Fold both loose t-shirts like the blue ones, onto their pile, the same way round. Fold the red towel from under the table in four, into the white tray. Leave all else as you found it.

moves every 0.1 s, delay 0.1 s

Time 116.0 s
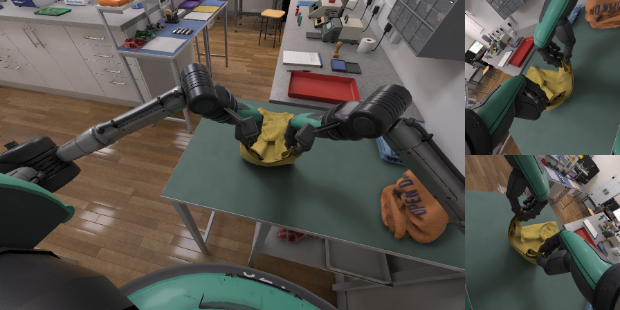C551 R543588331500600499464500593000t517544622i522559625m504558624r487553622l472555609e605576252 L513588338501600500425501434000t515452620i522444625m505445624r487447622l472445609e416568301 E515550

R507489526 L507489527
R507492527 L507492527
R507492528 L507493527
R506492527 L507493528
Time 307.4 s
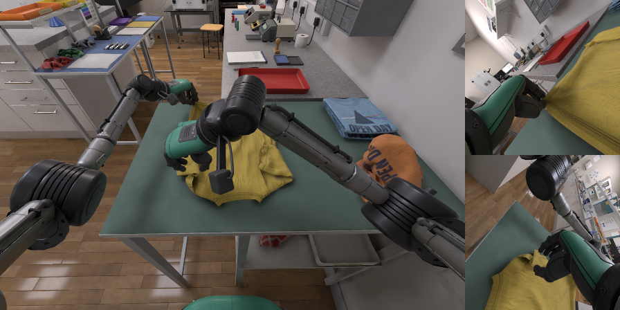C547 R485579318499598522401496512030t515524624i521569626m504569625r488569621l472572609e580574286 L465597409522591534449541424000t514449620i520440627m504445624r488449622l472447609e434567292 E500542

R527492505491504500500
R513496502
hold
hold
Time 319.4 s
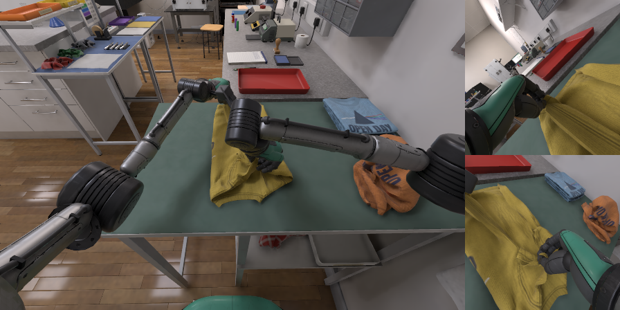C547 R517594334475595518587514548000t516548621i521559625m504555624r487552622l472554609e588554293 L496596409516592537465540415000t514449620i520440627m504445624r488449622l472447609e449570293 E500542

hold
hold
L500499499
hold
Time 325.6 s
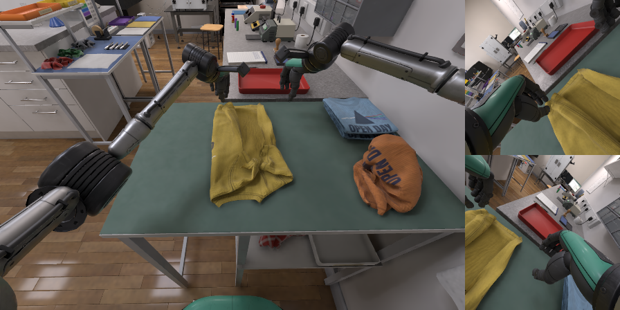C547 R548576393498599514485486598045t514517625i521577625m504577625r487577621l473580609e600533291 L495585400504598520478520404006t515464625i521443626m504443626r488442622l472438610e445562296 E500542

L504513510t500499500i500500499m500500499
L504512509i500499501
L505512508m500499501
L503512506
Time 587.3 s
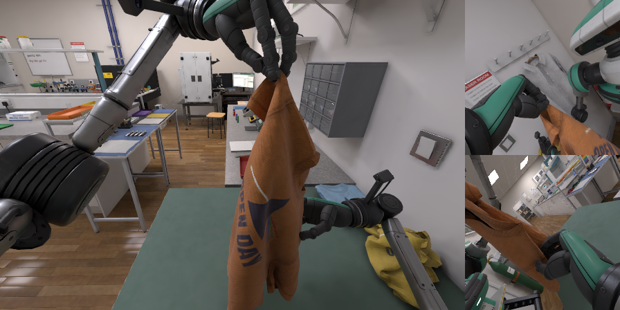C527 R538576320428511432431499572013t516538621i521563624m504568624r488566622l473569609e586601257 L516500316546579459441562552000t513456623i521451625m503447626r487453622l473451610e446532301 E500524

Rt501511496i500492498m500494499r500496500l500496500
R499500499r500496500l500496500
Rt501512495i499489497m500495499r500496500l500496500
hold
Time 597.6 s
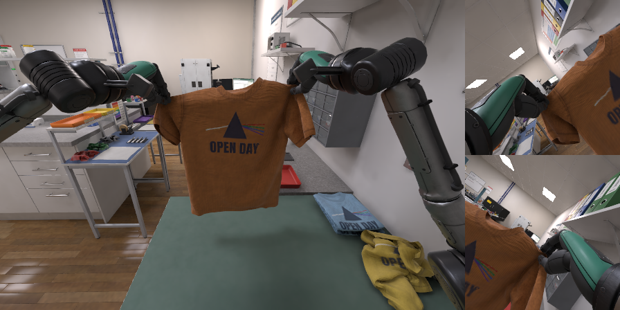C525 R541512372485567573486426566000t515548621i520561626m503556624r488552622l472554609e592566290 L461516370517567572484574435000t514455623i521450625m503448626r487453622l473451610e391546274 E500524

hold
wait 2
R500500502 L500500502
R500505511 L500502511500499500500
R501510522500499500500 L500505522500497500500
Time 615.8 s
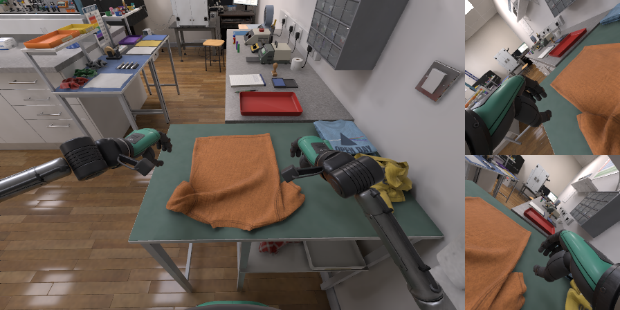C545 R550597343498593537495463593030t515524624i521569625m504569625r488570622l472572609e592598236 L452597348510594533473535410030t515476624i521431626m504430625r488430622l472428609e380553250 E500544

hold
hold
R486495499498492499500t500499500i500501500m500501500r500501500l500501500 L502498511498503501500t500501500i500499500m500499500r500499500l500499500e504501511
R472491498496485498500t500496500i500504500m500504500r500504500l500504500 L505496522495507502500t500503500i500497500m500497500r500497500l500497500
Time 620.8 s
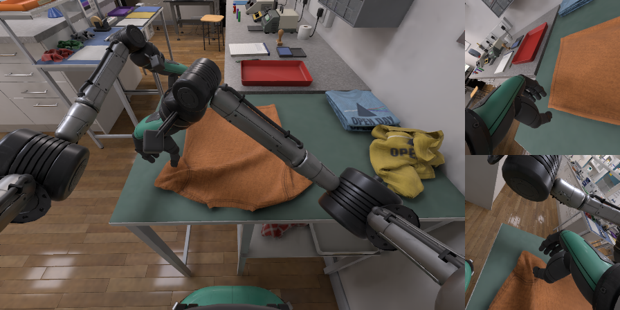C549 R464580319497600501404497529037t515521624i521573625m504573625r488574622l472576609e558575290 L464586391503600502425504434036t515479624i521428626m504428625r487427622l472425609e430557296 E500544

R499503500 L500503501
R495511499t500499500i500501500m500501500r500501500l500501500 L501509502
R489520496500499500500 L502515502
R487524495 L502519502
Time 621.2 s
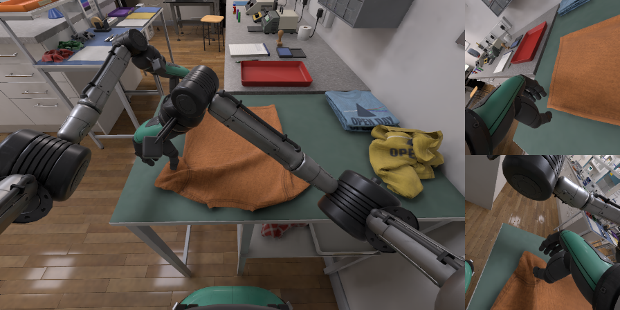C549 R462585318497600501404497529039t515520624i521574625m504574625r488575622l472576609e558576288 L464590392503600502425503434036t515479624i521428626m504428625r487427622l472425609e431558296 E500544

R487523495t500499500 L501519502
R492520497 L501515501
R498517499 L501512500
R500516500 L500510500
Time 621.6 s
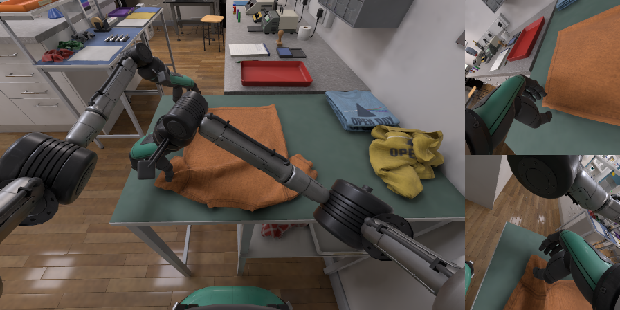C549 R458594317497600501404497529040t515519624i521574625m504574625r488575622l472576609e557579286 L465597393503600502425504434036t515479624i521428626m504428625r487427622l472425609e432559296 E500544

R500515499 L500510500
R500515499 L500510500
R500514500 L500510500
R500508500
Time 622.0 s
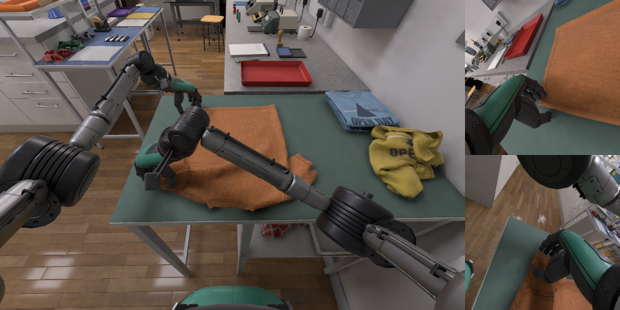C549 R458600317497600501404497529040t515519624i521574625m504574625r488575622l472576609e557581284 L465601393503600502425503434036t515479624i521428626m504428625r487427622l472425609e433560296 E500544

L500502499
hold
Rt501500500
Rt501503500i500498500m500497500r500497500l500498500 Lt500497500i500503499m500503500r500503500l500503500
Rt501505500m500498500r500494500l500494500 Lt501496500m500501500r500507500l500506500
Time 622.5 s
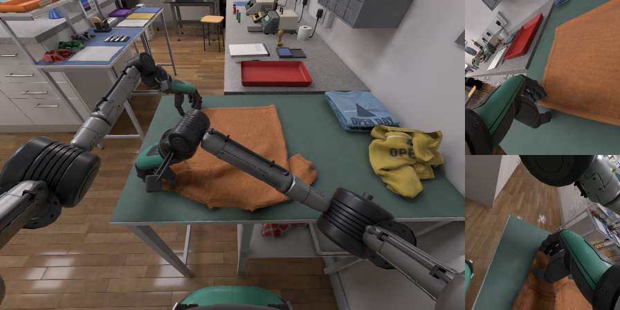C549 R458601317497600501404497529040t514519624i521574625m504574625r488575622l472576609e558581284 L465601393503600502425504434036t515479624i521428626m504428625r487427622l472425609e433561296 E500544

Rt501512498i500495499m500497499 Lt501491499i500505499m500502500r500506500l500506500
Rt502519496i500492498m500496498r500496500 Lt502485497i499507499m500503499l500504500
Rt502521495i500491498m500495498r500497500l501498500 L500502501t502484496i499508499m500504499r500502500l500502500
Rt502518495i499491499m500494499r500497500l501497500 Lt501485495i500509498m500506498r500502500l500503500
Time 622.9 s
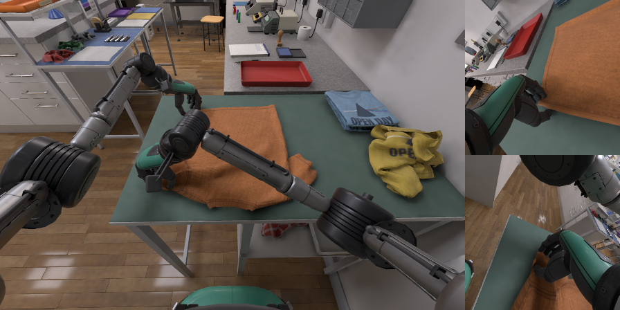C549 R458601317497600501404497529027t515528623i521569624m504570624r488569622l472571609e557581284 L465602393503600502425504434025t516471623i521433625m504429625r488434622l472432609e433561296 E500544

Rt501509498m500495500r500496500l500496500 Lt500494499i500505499m500504500r500503500
Rt501505499i500495500m500496500r500496500l500496500 Lt500495499i500505499m500504500r500503500l500503500
Rt500502500m500496500r500496500l500496500 L500501500t500496499i500504499m500503500r500503500l500503500
Rt500503499i500496499m500496500r500496500l500496500 Lt501492497i500506498m500505499r500503500l500503500
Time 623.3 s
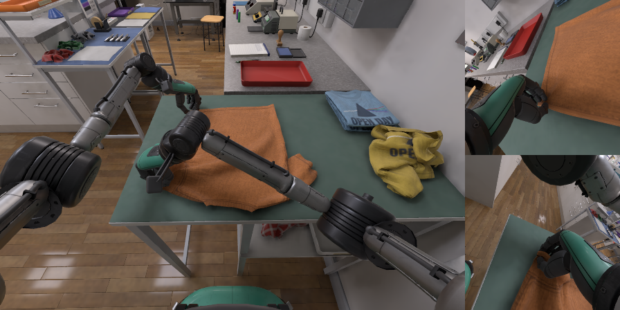C549 R458601317497600501404497529004t516543620i520561623m504564624r488565622l472567609e558582284 L465602393503600502425504434006t516459620i521441623m504434624r488437622l472435609e433561296 E500544

Ri500496499r500496500l500496500 Lt501493498i500505499m500505499r500503500l500503500
Rt501507498i500495499m500497500l500497500 Lt501491497i500506499m500505499
Rt501512496i500492498m500496499r500498500l500498500 Lt501489496i499508498m500505499r500502500l500502500
Rt502515494i499490497m500495498r500498500l500498500 L500501500t501488495i499510497m500505500r500503500l500503500
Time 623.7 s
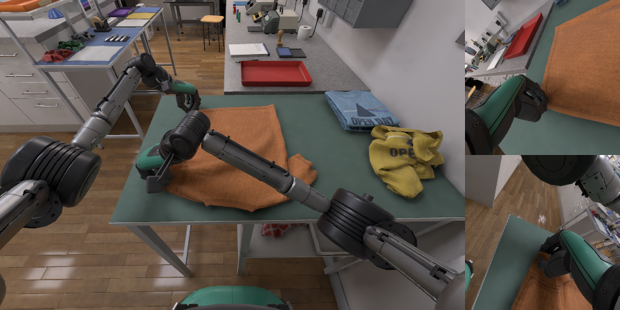C549 R458601317497600501404497529002t516543620i521559624m504560624r488560622l472562609e558582284 L465602393503600502425504434000t517453619i521444623m504439623r488440622l472438609e433561296 E500544

Rt502516493i499488496m500494498r500497500l500497500 Lt502487494i499511496m500505499r500503500l500503500
Rt502516492i499487495m500494498r500497500 Li500512496r500503500l500503500
Rt502517492l500498500 Lt503487494i500513495m500504499r500503500l500503500
Ri500486495m501494498r500498500 Lt503486493m501504499
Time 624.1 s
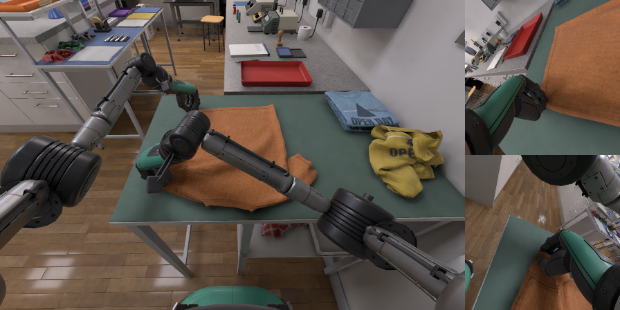C549 R458601317497600501404497529000t516545620i521560624m504558623r488557622l472559609e558582284 L465602393503600502425504434000t515451619i521444624m504444623r488444622l472442609e433560296 E500544

Rt502518491l500499500 L501502500i498514495r500502500l501502500
Ri499485495r500498500l500499500 Lt503486493m500503499r500502500l501502500
Rm500494498l500498500 Lm500503499
Rt502519491 L500502501t503485493i500515494r500502500l500502500
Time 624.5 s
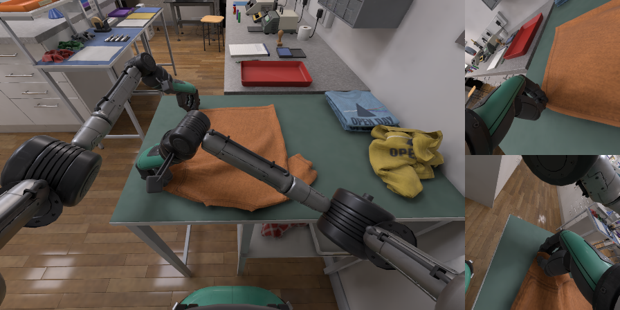C549 R458601317497600501404497529000t517545621i521560625m504557624r488555622l472558609e558582284 L465602393503600502425504434000t515450619i520445624m504446623r488446622l473444609e434560296 E500544

Ri500484494m500493498 Li500515494m500504499
Rr500499500 Lt504484492
Rt502520490l500499500 Lr500501500l500501500
Ri499483494r500498500 Li498515494
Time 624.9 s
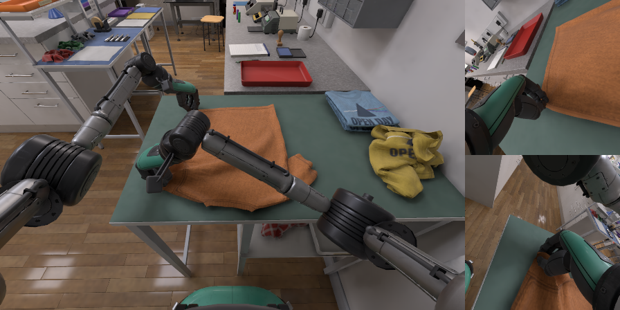C549 R458601317497600501404497529000t517544621i521559625m504556625r488554622l472556609e558582284 L465602393503600502425504434000t515450619i522446625m504447623r488448622l473446609e434560296 E500544

Rm501493497
Lt504484492
Rt502521490l500499500 Lm501504498r500501500l500501500
Rm500492497 Li499516493
Lt504483491
R499498498t502522489i499482493r500499500 L500499500
R498495497l500499500 L501496500
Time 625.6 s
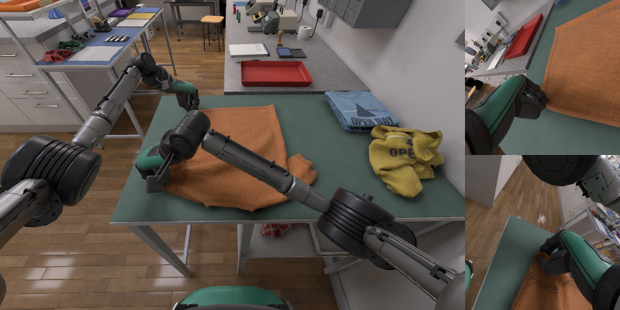C549 R458601317497600501404497529000t517544622i521559626m504556625r488553622l472554609e558582284 L465601393503600502425504434000t514450620i521446625m504447623r488450622l473448609e433560296 E500544

R497493496 L501493501
R496492495 L501491500
R496491493m500492496 L502492499
R496491492 L502493500m500505498
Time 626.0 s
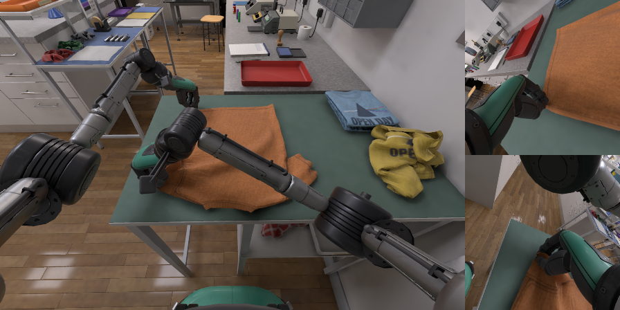C549 R457598315497600501404497529000t517544622i521559626m504556625r488552622l472553609e557581284 L466599393503600502425503434000t515450620i521445625m504447623r488450622l473448609e433560296 E500544

R497492492 L502494500
R497493492 L502495500t500507505i500505500m500501502r500503500l500503500
R498495495 Li500504500m500501502r500499500l500499500
R499498498 L501498500t501506503i500503499m500498501
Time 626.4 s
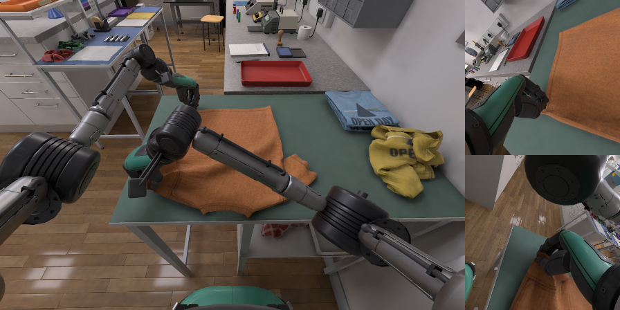C549 R455595311497600501404497529000t517544622i521559626m503555625r488552622l472553609e555581285 L466596393503600502425503434000t515454623i521445627m504448625r487451622l472449609e434559296 E500544

Lt502490496i499511496m500504498
Lt501495498i499507498m500502499
Lt501498500i499505499
Lm500501500
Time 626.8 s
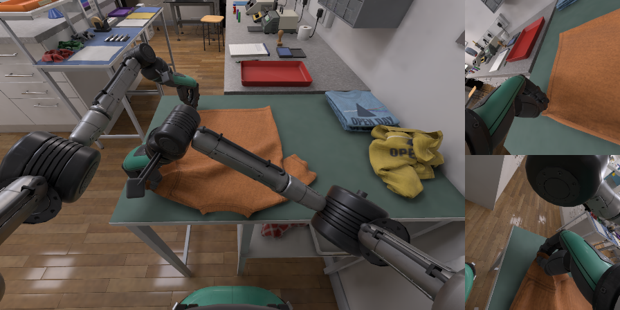C549 R455595311497600501404497529000t517544622i521559626m503555625r488552622l472553609e555580285 L466596393503600502425503434000t514456624i521447626m504448625r488449622l473447609e434559297 E500544

hold
L499499499500501500500t501498499i500503499m500500499l500499500
L497499497500503500500t501506500i501492501m500493500r499492501l499493501
L494498496500506500500t501517501i501486501m500487501r500486500l499484501
L493498496500507500500t501522500i500480499m500485500r500483500l500482500
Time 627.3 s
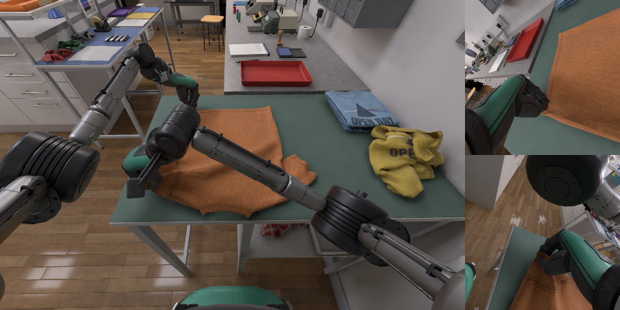C549 R455595311497600501404497529000t517544622i521559626m503555625r488552622l472553609e555580285 L466596393503600502423503436000t514457624i521446626m504447625r487447622l472445609e433559296 E500544

L493498496500506500500t500519500m500484500r501483499
L493500495l501492499
L493503495l500495499
L496504497l500496500
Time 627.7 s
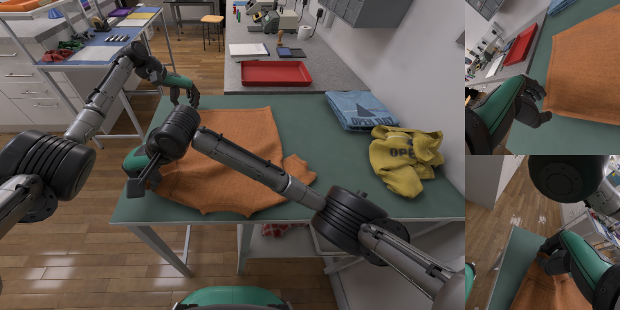C549 R455595311497600501404497529000t517544622i521559626m503555625r488552622l472553609e555580285 L463596391503600502418504442037t515479624i521427625m504428625r488427622l472427609e432558296 E500544

L499505499
L500507500
L500509500
L500510499
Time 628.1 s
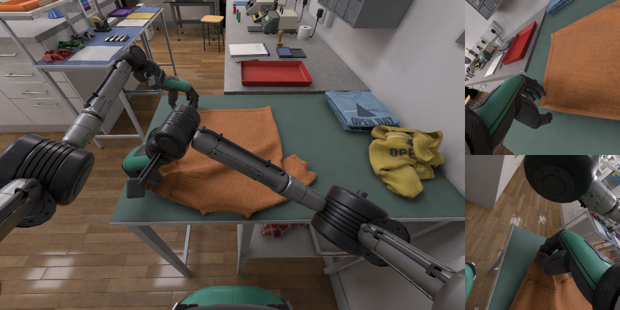C549 R455595311497600501404497529000t517544622i521559626m503555625r488552622l472553609e555581285 L462598390503600502418503442040t515481624i521426625m504426625r488425621l472423609e431559296 E500544

L500509499
L500505500
hold
Lt500499500
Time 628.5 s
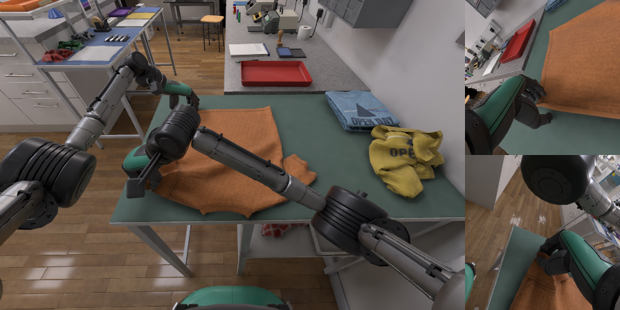C549 R455595311497600501404497529000t517544622i521559626m503555625r488552622l472553609e555581285 L462601390503600502418504442040t515481624i521426625m504426625r488425621l472423609e432561295 E500544

hold
Lt500498500i500501500r500504500l500503500
Lt500493499i500503500m500501500r500507500l500507500
L501501500t501489498i499505499m500502499l500506500
Lt501485497i499507498m500504499
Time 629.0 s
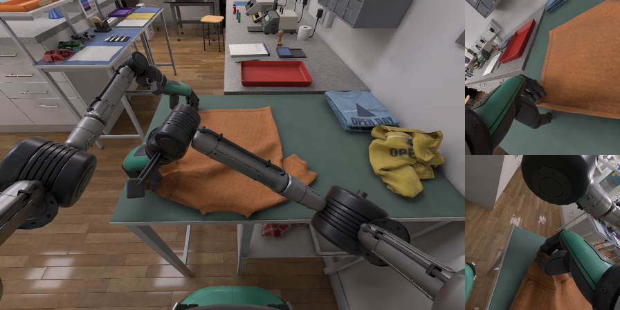C549 R455595311497600501404497529000t517544622i521559626m503555625r488552622l472553609e555581285 L462601390503600502418503442034t515476624i521428625m504427625r488431621l472429609e432560295 E500544

L500501500t501489498i500507499m500504500r500502500l500502500
Lt501491498i500506499m500504500l500502500
L500500500t501490497i500507499m500505499r500502500l500503500
Lt500491498i500507499m500506499r500503500l500504500
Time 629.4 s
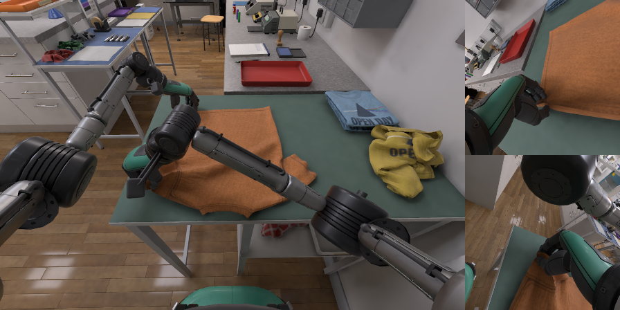C549 R455595311497600501404497529000t517544622i521559626m503555625r488552622l472553609e555581285 L462602390503600502418504442017t516464621i521435624m504430624r488433621l472431609e432560295 E500544

Lt500495499i500504499r500504500
Lt500500501i500502500m500503500r500504500l500503500
Lr500504500l500503500
Lm500502501l501503500
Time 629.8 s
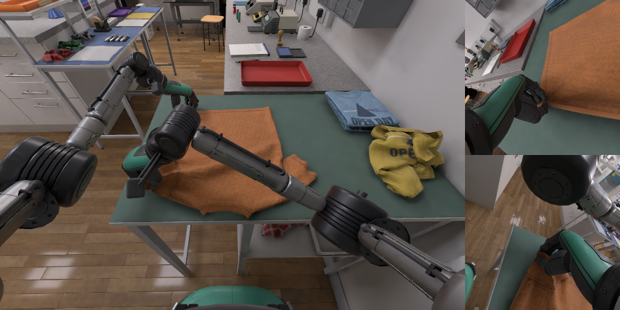C549 R455595311497600501404497529000t517544622i521559626m503555625r488552622l472553609e555581285 L462602390503600502418503442006t517459621i521440623m504435624r488438621l472435609e432560295 E500544

L501500500t500498500i500503500m500503500r500502500
Lt500496499l500502500
Lt501490496i500507498m500505499r500502500l500502500
L500500500t501490496i500507498m500505499r500503500l500503500
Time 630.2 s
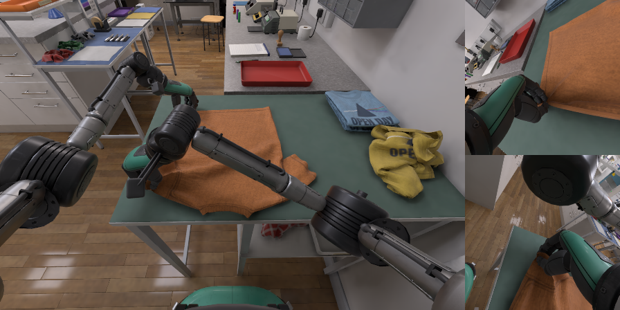C549 R455595311497600501404497529000t517544622i521559626m503555625r488552622l472553609e555580285 L462602390503600502418503442002t517457620i521442624m504438624r488440621l472438609e432560296 E500544

Lt501487495i499509497m500505499
hold
L501500500t501483493i499512496m501504499r500502500l500502500
Lm501504499
Lt502482492i500514495m500505499r500502500l500502500
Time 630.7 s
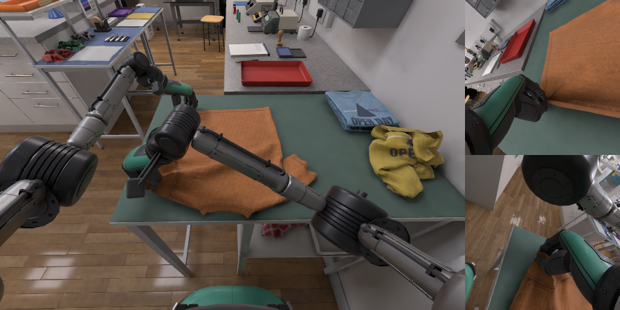C549 R455595311497600501404497529000t517544622i521559626m503555625r488552622l472553609e555581285 L463602390503600502418503442000t516455621i520441624m504443623r488443621l473441610e432560296 E500544

Lt502481491i500515495r500502500l500502500
L501500501i499516494m500505498l500502500
Lt502480490m501506498r500502500l500502500
L500501500i499517494l500502500
Lr500502500
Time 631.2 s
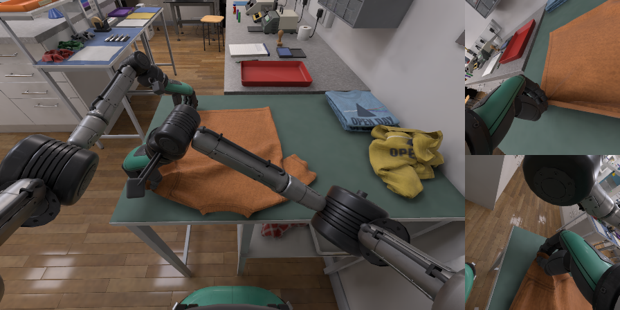C549 R455595311497600501404497529000t517544622i521559626m503555625r488552622l472553609e555581285 L463601391503600502418503442000t516455621i520441625m504444624r488445622l472444610e433560296 E500544

Lt502479490
Lt502478489i499517493m500506497l500501500
Lm500506498r500501500
hold
Li498518493
Lm500506497l500501500
hold
Lt502477489r500501500
hold
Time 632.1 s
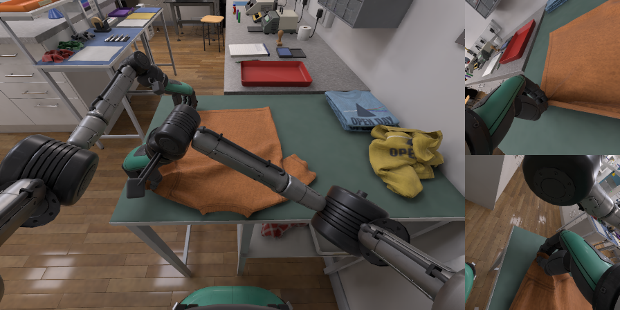C549 R455595311497600501404497529000t517544622i521559626m503555625r488552622l472553609e555581285 L463601391503600502418504442000t516456622i520442626m504446624r488448622l472447610e432560296 E500544

R501498501 L500499500
R503494501 L501494500i500519492m500506497l500501500
R505491502 L502490500m500507497
R506490502 L502488499t502477488r500501500
R508490501 L504488499
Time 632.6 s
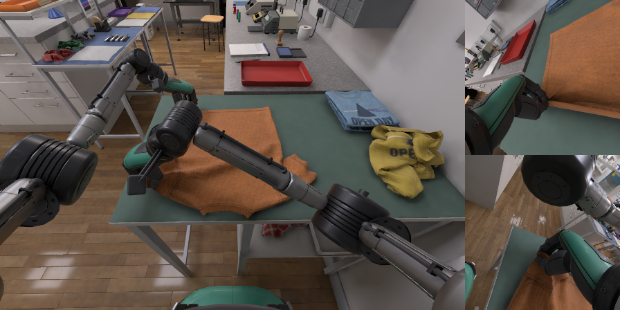C549 R457592312497600501404497529000t517544622i521559626m503555625r488552622l472553609e556580285 L464599390503600502418503442000t516455622i523443626m504446624r488449622l472448610e432559296 E500544

R511490500 L508489499
R514490501 L511490499
R515489501 L512491500
R515490501 L512491500
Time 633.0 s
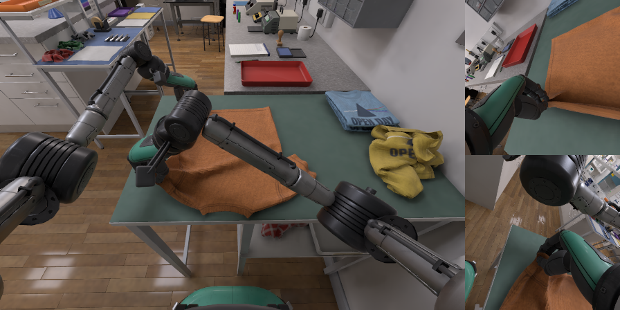C549 R461588312497600501404496529000t517544622i521559626m503555625r488552622l472553609e559579286 L466595390503600502418503442000t516455622i524444626m503446624r488450622l472448610e433559296 E500544

R514490500 L511491500
R515492500e513496502 L512492500
R519496500500501500500e519496502 L513495500500499500500
R521498500500502500500 L514498500
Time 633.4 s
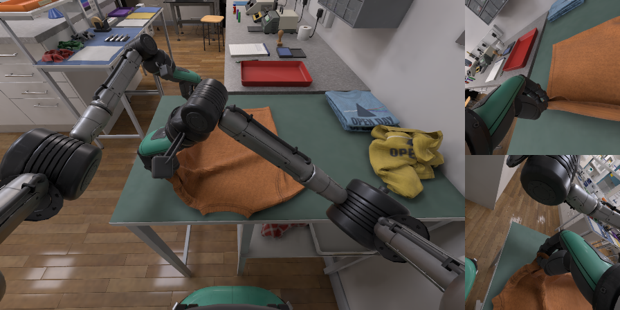C549 R469584312497600501404496529000t517544622i521559626m503555625r488552622l472553609e566578287 L472591390503600502418503442000t516455622i524444626m503446624r488450622l472448610e436558297 E500544

R522499500 L515499500500498500500
R522499501500501500500 L515498500
R521499500500502500500 L514499499501499500500
R521501500 L513500500501498500500
